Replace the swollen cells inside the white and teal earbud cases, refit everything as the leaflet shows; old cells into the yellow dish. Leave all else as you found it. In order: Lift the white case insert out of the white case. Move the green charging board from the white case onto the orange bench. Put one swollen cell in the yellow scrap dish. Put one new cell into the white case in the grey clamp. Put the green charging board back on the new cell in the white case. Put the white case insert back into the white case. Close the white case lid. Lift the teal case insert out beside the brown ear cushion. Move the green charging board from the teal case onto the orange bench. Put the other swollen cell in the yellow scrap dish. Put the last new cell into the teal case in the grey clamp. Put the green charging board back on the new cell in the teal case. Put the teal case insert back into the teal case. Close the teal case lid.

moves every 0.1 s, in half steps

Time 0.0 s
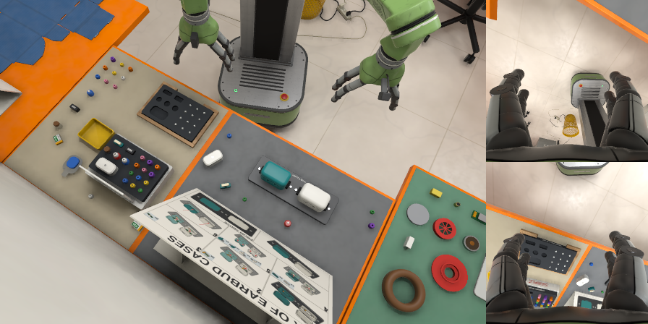C568 R465678396500600500599500484126t518426647i518574647m482574647r482426647e466643468 L570678366500600500401500516126t518574647i518426647m482426647r482574647e567636440

R500498502 L500498502
R500494502 L500494502
R500484502e500486498 L500484502e500486498
R498472504e500474498 L498470504e500472498
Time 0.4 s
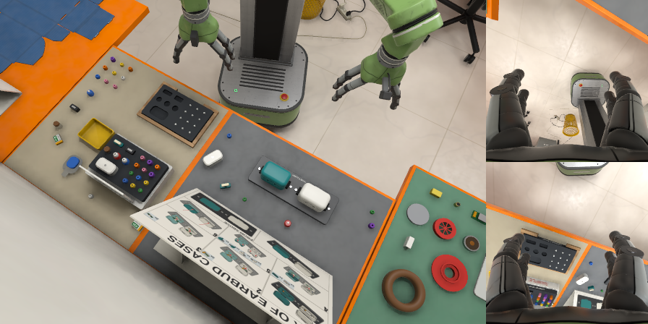C568 R465675395500600500599500484126t518426647i518574647m482574647r482426647e467641468 L570675366500600500401500516126t518574647i518426647m482426647r482574647e567634440

R498458504e500460498 L498456504e500460498
R498448504e500450496 L500448504e500452496
R500448502e500450496 L500448502e500452496
R500452502e500454496 L500452502e500454496
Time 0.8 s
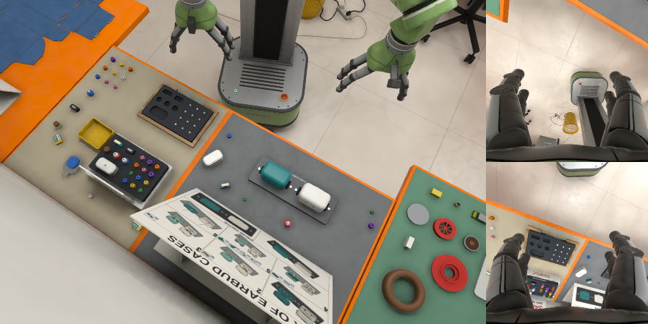C568 R465665396500600500599500484126t518426647i518574647m482574647r482426647e466631468 L570665366500600500401500516126t518574647i518426647m482426647r482574647e567624440

R500456502e500458496 L500456502e500456498
R500456502e500458496 L500454502e500456498
R500458502e500458498 L500456502e500458498
R500456502e500458498 L498456502e500458498
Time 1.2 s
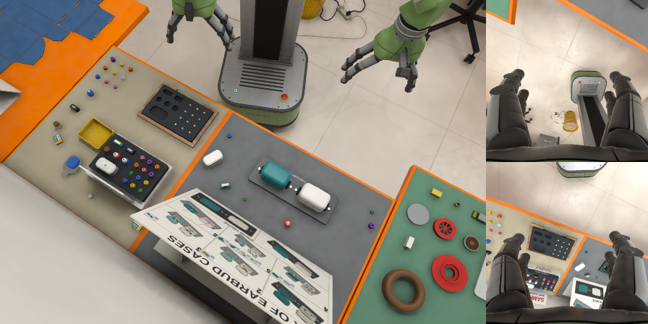C568 R465656395500600500599500484126t518426647i518574647m482574647r482426647e467622468 L570656366500600500401500516126t518574647i518426647m482426647r482574647e567615440

R498456504e500458498 L498456504e500458498
R498454504e500458498 L500456504e500458498
R498458502e500460496 L500458502e500460498
R500468502e500468496 L500468502e500466498
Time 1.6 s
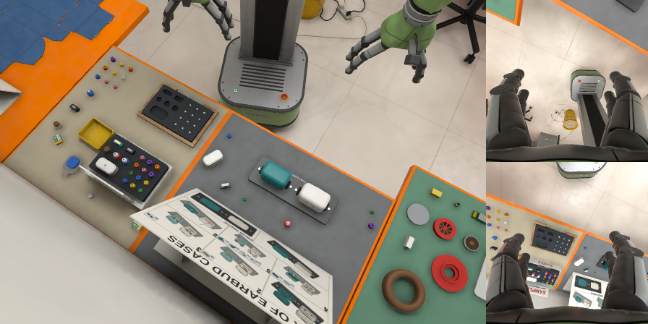C568 R465647396500600500599500484126t518426647i518574647m482574647r482426647e466613468 L570647366500600500401500516126t518574647i518426647m482426647r482574647e567606440

R500482502e498480498 L498482502e498478498
Re500494498 Le500494498
Re498500498 Le498500498
hold
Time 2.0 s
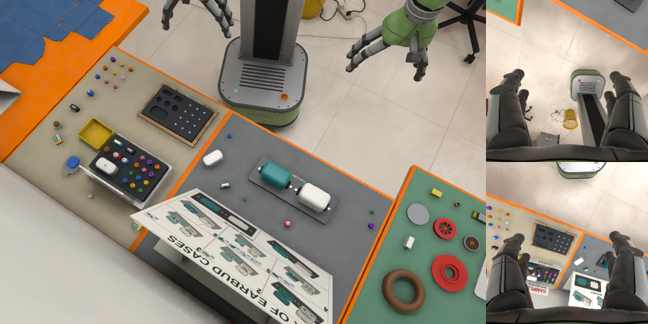C568 R465646395500600500599500484126t518426647i518574647m482574647r482426647e466610468 L570646366500600500401500516126t518574647i518426647m482426647r482574647e567603440

hold
hold
R500500502
hold
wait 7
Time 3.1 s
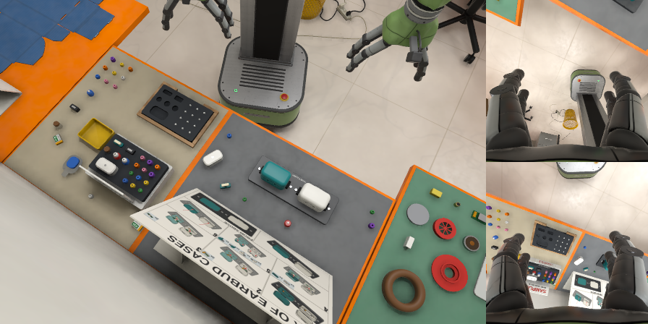C568 R465646395500600500599500484126t518426647i518574647m482574647r482426647e466610468 L570645366500600500401500516126t518574647i518426647m482426647r482574647e567603440

R500508508500482500500t500505500i500495500m500495500r500505500 L488510510500504500500t500495500i500505500m500505500r500495500
R502518512500460500500t500511500i500489500m500489500r500511500 L474524521500508500500
R502532518498436500500t500511500i500489500m500489500r500511500e500528514 L457544533500512500500t500495500i500505500m500505500r500495500e492512510
R503540524498420500500t500509499i500489499m500489499r500511499e500522510 L443558543500516500500t500497500i500504500m500504500r500496500e479560537
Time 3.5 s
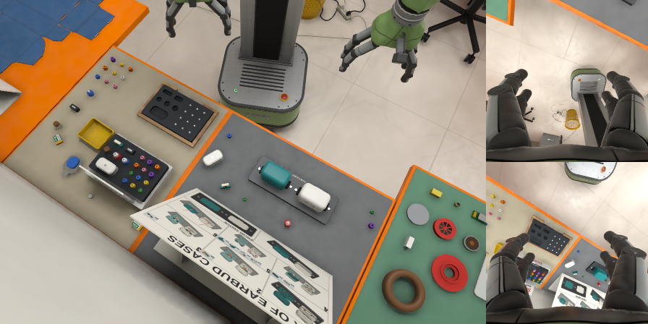C568 R465650397500600500599500511112t518436647i518564647m482564647r482436647e467613470 L565651369500600501402500522122t518569647i518431647m482431647r482569647e565606444

R505546526500412500500t500507500i500489500m500489500r500511500e500512512 L435568550498520500500t500497500i500505500m500505500r500495500e477580543
R507546526500410500500t500505500i500489500m500489500r500511500 L433570552498520500500t500497500i500504500m500504500r500496500e479566547
R507546526498410500500t500506500i500488500m500488500r500512500 L433570550500520500500t500497500i500504500m500504500r500496500e481550544
R505546524498410500500t500507500i500489500m500489500r500511500e500518518 L433572550502520500500t500497500i500504500m500504500r500496500e483548540
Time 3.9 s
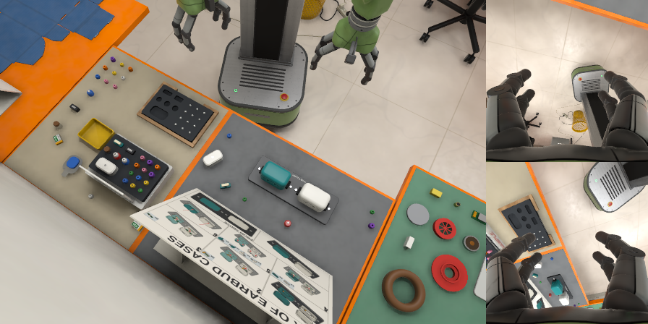C568 R466659402500600500577500564093t518443647i518552647m482552647r482448647e467618477 L553664378500600499406501534113t518565647i518436647m482436647r482564647e560621455

R505544522500410500500t500508500i500489500m500489500r500511500 L433570548500520500500t500497500i500504500m500504500r500496500e485542540
R505546524500410500500t500508500i500488500m500488500r500512500 L433572548500520502500t500497500i500504500m500504500r500496500e487534540
R507546524500410500500t500509500i500488500m500488500r500512500 L435572550500520502500t500497500i500504500m500504500r500496500
R507544524498410500500t500509500i500488500m500488500r500512500 L439564545500520500500t500497500i500504500m500504500r500496500
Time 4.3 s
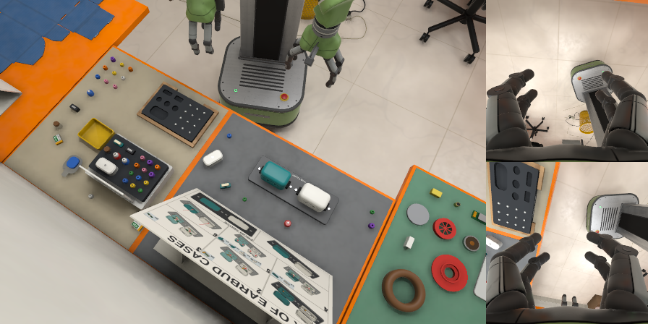C568 R468670407500600500511500599066t518455647i518536647m482536647r482464647e467621482 L536682390500600500413501549103t518561647i518442647m482442647r482558647e557629463

R505544524498410500500t500509500i500488500m500488500r500512500 L453550537500514500500t500497500i500504500m500504500r500496500
R505546524500410500500t500511500i500488500m500488500r500512500 L469534525500510502500t500497500i500504500m500504500r500496500
R507546524500410500500t500512500i500487500m500487500r500513500 L484516512t500496500i500504500m500504500r500496500
R507544522500414500500t500512500i500494500m500494500r500506500 Lt500496500i500504500m500504500r500496500
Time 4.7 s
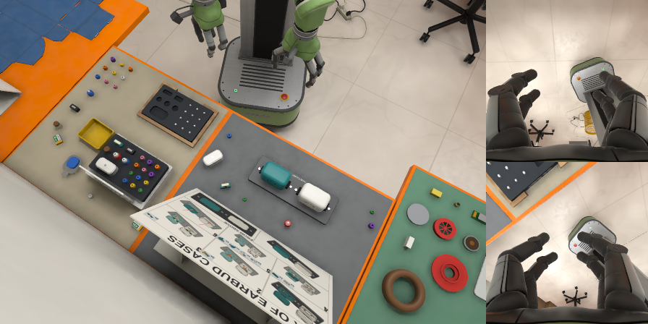C568 R469680411500600500446500584039t518468647i518522647m482522647r482478647e468624488 L529690395500600500417500556094t518557647i518446647m482446647r482554647e556632467

R506534518498430500500t500512500i500494500m500494500r500506500 L500498502t500496500i500504500m500504500r500496500
R504524514498450500500t500509500i500498500m500498500r500502500 Lt500497500i500505500m500505500r500495500
R502512510500472500500t500506498i500488496m500488496r500512496 Lt500497500i500505500m500505500r500495500
Rt500502500i500499500m500499500r500501500 Lt500496500i500505500m500505500r500495500
